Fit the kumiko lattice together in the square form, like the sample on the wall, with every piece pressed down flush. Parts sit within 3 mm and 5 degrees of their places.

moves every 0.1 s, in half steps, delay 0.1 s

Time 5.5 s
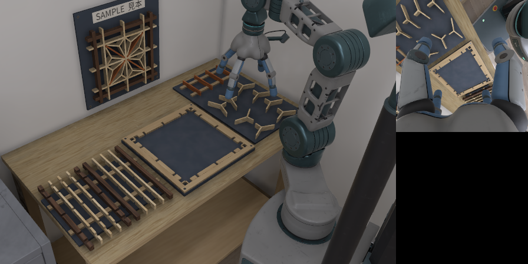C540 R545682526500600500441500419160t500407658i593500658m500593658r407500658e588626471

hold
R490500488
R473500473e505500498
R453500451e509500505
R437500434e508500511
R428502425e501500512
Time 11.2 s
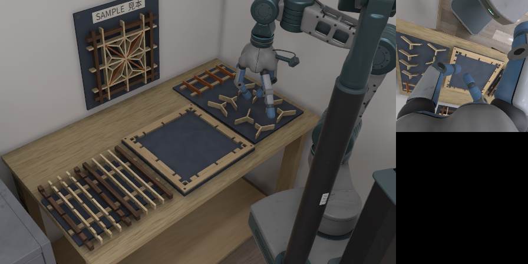C540 R551682512500600500403500476013t500484658i623500638m500516658r377500638e614626479

B515499454
B510500469
B505500485
R497498497500498500500 B503500500
B503500515
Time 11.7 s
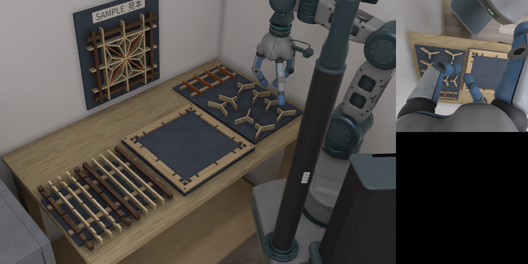C540 R564682526500600500400500491013t500484658i623500638m500516658r377500638e621626483

B506500530
B509500544
R498500501 B512501555
R498500499 B514501563
Re494502493 B515501568
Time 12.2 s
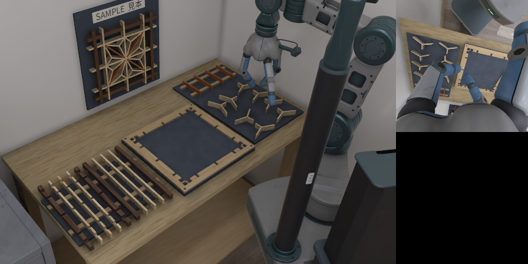C540 R552682524500600500402500478013t500484658i623500638m500516658r377500638e614626489

B515501571
B516501572
B516501569
B514501564
B512501556
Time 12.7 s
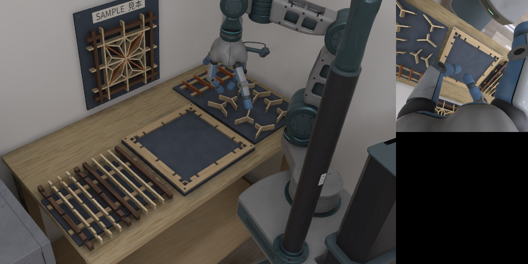C540 R527682516500600500412500453013t500484658i623500638m500516658r377500638e596626498

B510501545
B508500533
R502500500 B505500519
R502500500
R502500502
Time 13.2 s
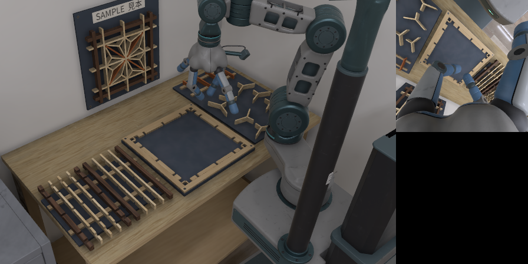C540 R515682508500600500420500440013t500484658i623500638m500516658r377500638e586626501

hold
hold
hold
R482508487e482504485
R461518471e464504484
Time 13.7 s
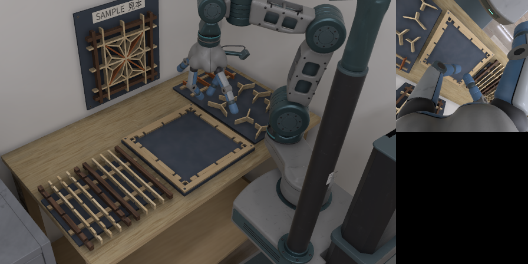C540 R515682508500600500420500440013t500484658i623500638m500516658r377500638e586626501

R437526452502498498500e443498490
R426530446502496498500e428494493
R419536441502496498500
R415538438
R416536436502498500500
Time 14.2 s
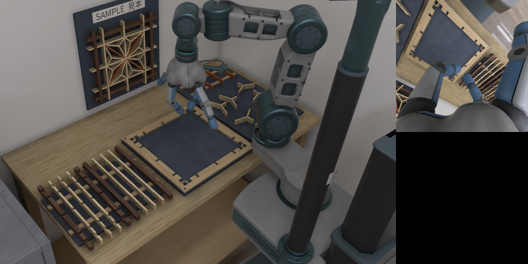C540 R499689497502600501421502438013t500484658i623500638m500516658r377500638e570625498

R416536436502496500500
R415538438
R415538438500498500500
R415538438502498500500
R416536436502496500500
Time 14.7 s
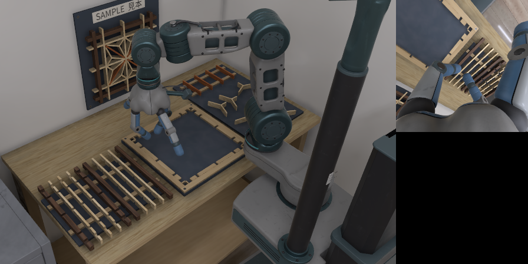C540 R476699481503600502423504436013t500484658i623500638m500516658r377500638e545626490

R416536436502496500500
R415538438
R414538438500498500500
R413538438500496500500
R415538438502496500500
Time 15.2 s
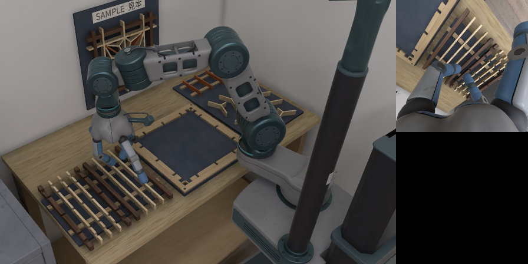C540 R454709464505600504425506435013t500484658i623500638m500516658r377500638e521634478

R415538438502498500500
R415536438502498500500
R419536441502496500500
R439530455
R461522471
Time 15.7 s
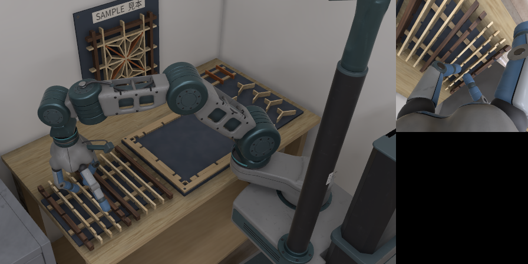C540 R432718449507600505427509432013t500484658i623500638m500516658r377500638e498650460

R473516483
R475518481e477518437
R482514485e488514443
R496506489e495504469
R502502502
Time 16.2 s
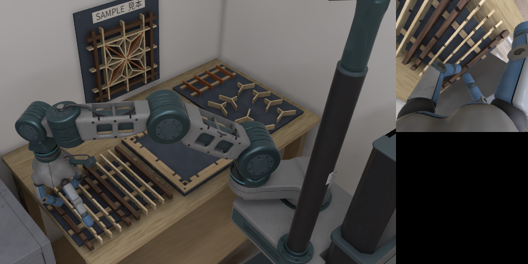C540 R424723442507600505427508432013t500484658i623500638m500516658r377500638e490657446

hold
hold
hold
hold
hold
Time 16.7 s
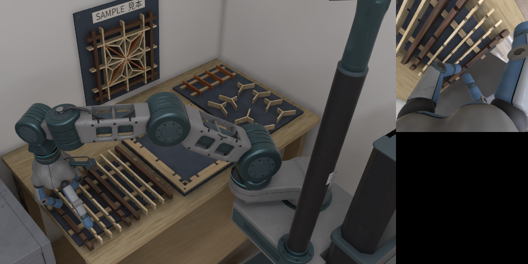C540 R424724442506600506427508432013t500484658i623500638m500516658r377500638e490657445

hold
Re504488501
R500502500e504476501
Re502470502
Re500466502
Re498466502
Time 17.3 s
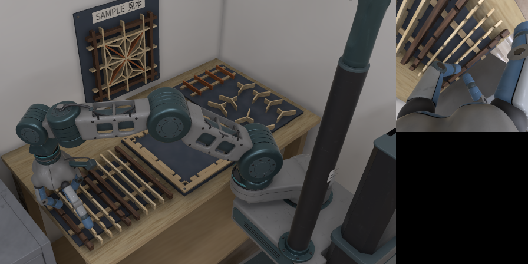C540 R424724442506600506427508432013t500484658i623500638m500516658r377500638e491653445

Re498466502
Re496468501
R500498502e496472501
Re498478502
Re498484502
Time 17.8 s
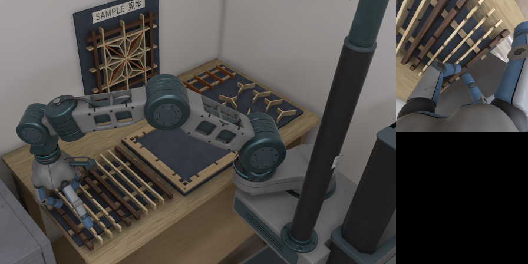C540 R424724442506600506427508432013t500484658i623500638m500516658r377500638e490645445

R500498500
hold
hold
hold
R494512497500498498500
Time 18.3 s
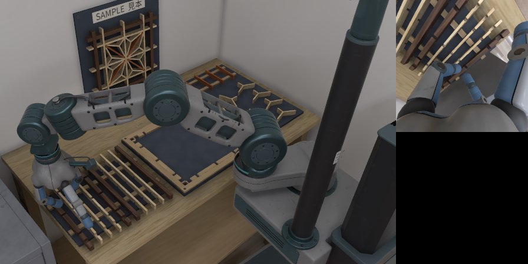C540 R424724442506600506427508432013t500484658i623500638m500516658r377500638e490643445

R489524494
R487530494
R489524496
R494514497
hold
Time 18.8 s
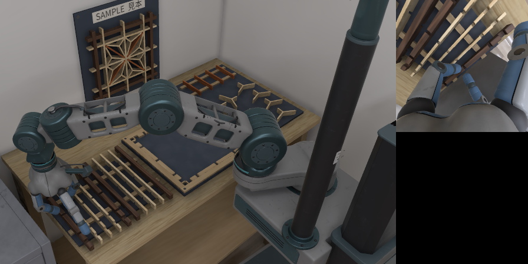C540 R421729441507600506428509432013t500484658i623500638m500516658r377500638e487649445

R500500500
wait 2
R500502500
R498506502
R495510503502500500500
R495510503
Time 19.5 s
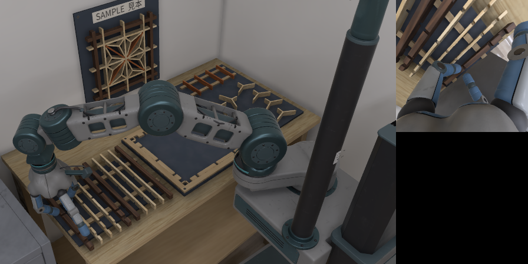C540 R421730441507600506428509431013t500484658i623500638m500516658r377500638e487650445

R498510502
R500510500500500502500
R500512500
R500512500
R500512500
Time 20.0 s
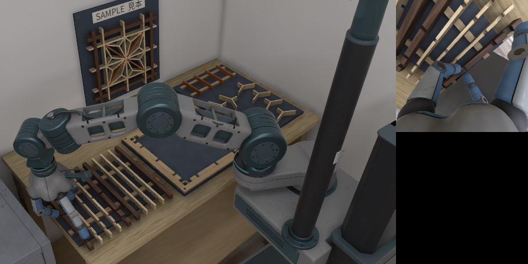C540 R420733441506600506428509432013t500484658i623500638m500516658r377500638e486651445

R500510500
R502508500
R500504500
hold
R500500500
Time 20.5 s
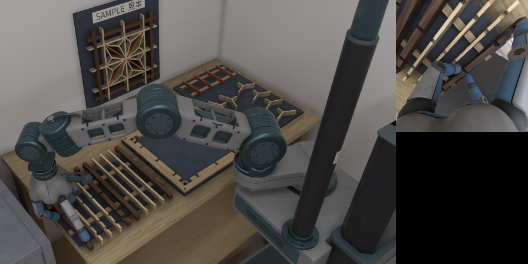C540 R420736441506600506428509432013t500484658i623500638m500516658r377500638e486652445

hold
hold
hold
Rt500502500m500496500
hold
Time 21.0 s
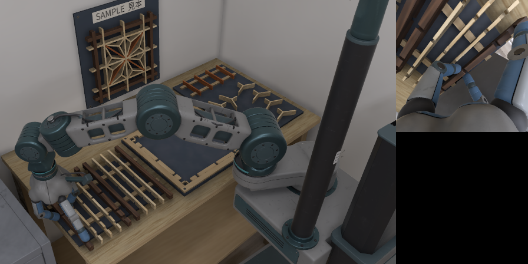C540 R420736441506600506428509432013t500484658i623500638m500516658r377500638e486652445

Rt500503500
Rt500504499m500496499
Rt500505498m500495498
Rt500505497m500493497
Rt500505497m500492496
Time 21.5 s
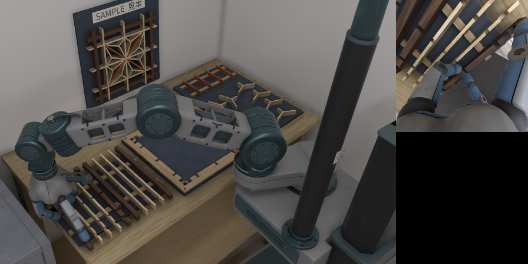C540 R420736441506600506428509432008t500486658i623500638m500513659r377500638e486652445

Rt500505496m500490495
Rm500490494
hold
hold
hold
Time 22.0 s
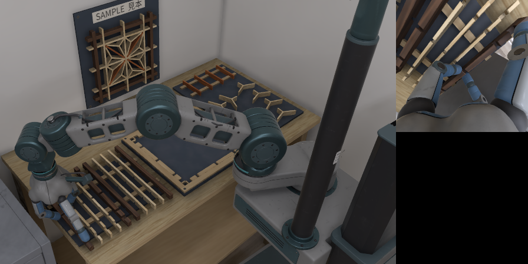C540 R420736441506600506428509432007t500486656i623500638m500513658r377500638e486652445

R500484500
R500468500500502500500
R503446507500510500500
R511436520500518500500
R530446550498528502500
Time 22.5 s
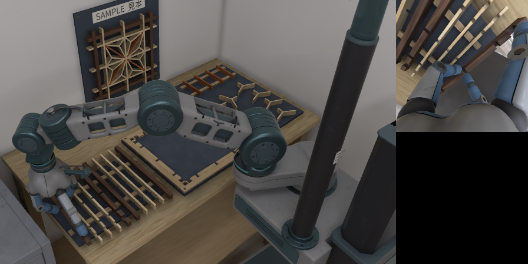C540 R421728442506600506424508435007t500486656i623500638m500513658r377500638e487649445

R551468578498536502500
R561486592498540502500e547430545
R562494594498540502500e546444541
R563498594498540500500
R562500596498540500500
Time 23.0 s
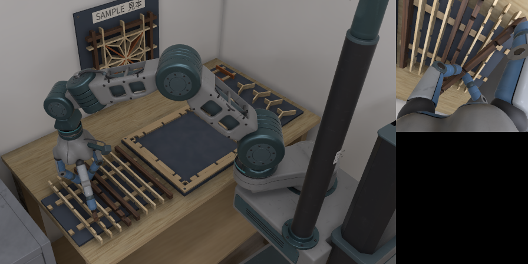C540 R434722463505600502407505463007t500486656i623500638m500513658r377500638e497632455

R562500596498540502500
R563498594498538502500
R563498594498538502500
R562500596500540502500
R563500594500540502500
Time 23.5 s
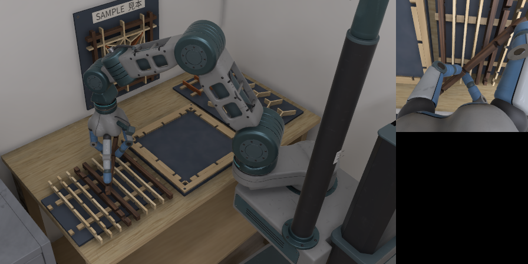C540 R451722488503600499400503499007t500486656i623500638m500513658r377500638e508623467

R561498592500540502500
R561498594500540502500
R562500594500540502500
R562500594502540502500e528496537
R562500594502540502500e526498537
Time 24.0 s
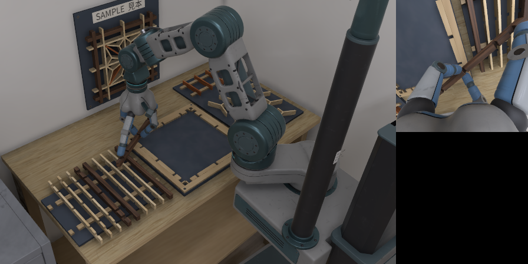C540 R468722513500600498407501536007t500486656i623500638m500513658r377500638e517619478

R561500594502540502500e523500541
R561502594502540502500e521500544
R558516587502538502500e516506548
R550532574502534502500
R530544546502522500500
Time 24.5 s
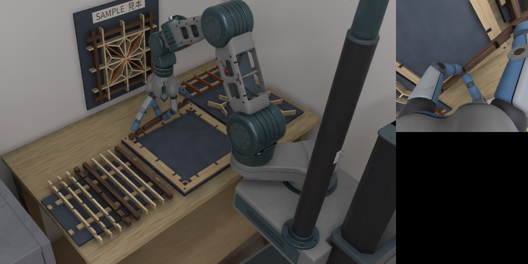C540 R483724537497600499425498566007t500486656i623500638m500513658r377500638e524619489

R511546516500512500500
R500528498
R498510498
R500500500502500500500
hold
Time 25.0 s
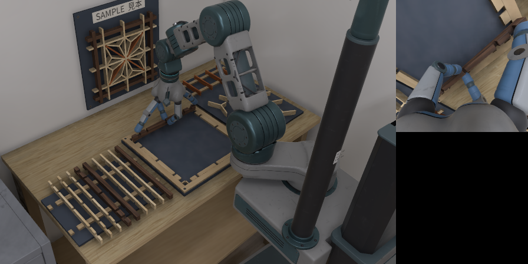C540 R486732541496600500431498572007t500486656i623500638m500513658r377500638e523622496

hold
R500500500
R502504500
R504506501
R504508503500502500500
R504506503
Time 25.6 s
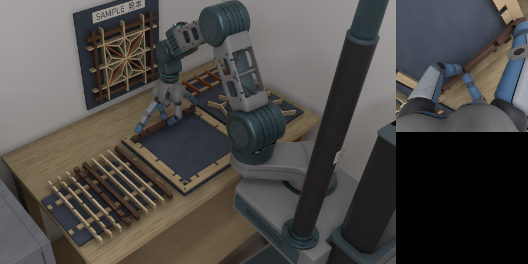C540 R486733541496600500431497572007t500486656i623500638m500513658r377500638e523622496

R502506500
R502504500
R500504500
R500504500
R500502500
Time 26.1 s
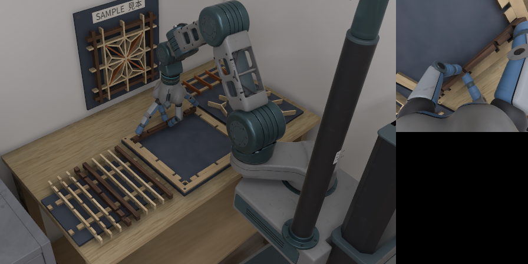C540 R487734541496600500432497573007t500486656i623500638m500513657r377500638e522623497

Rt500500502m500499501
Rt500501503m500498501
Rm500497501
Rt500504500m500497500
Rt500506497m500497499
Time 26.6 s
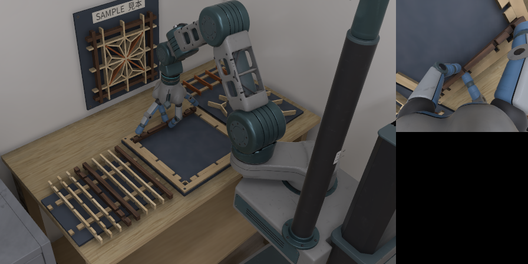C540 R487734541496600500432497573009t500484660i623500638m500512658r377500638e522623496

Rt500496499m500500499
Rt500492499m500502500
Rt500492499m500504500
Rt500491500m500506501
Rt500498501m500507502
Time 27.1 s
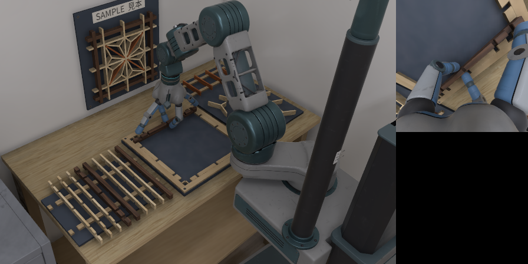C540 R487734541496600500432497573015t500478659i623500638m500512658r377500638e522623496

Rt500501502m500508503
Rt500503501m500508504
Rm500506503
Rt500501500m500503503
Rm500501502
